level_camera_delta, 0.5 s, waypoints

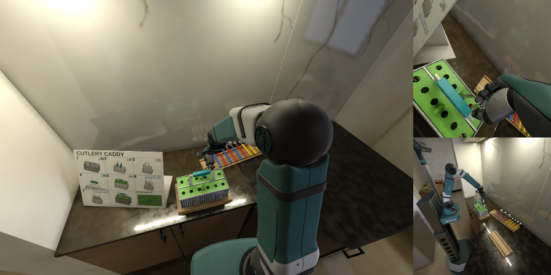R 23 628 452, 15 93 -33, -34 36 87, 12, tips 16 33 125, 24 60 126, 6 60 125. Base. Camera 820, 0 69 72, 100 0 0

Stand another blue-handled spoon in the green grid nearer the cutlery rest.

R498471529500477493499t500500500i500500500m500500500 B500500500
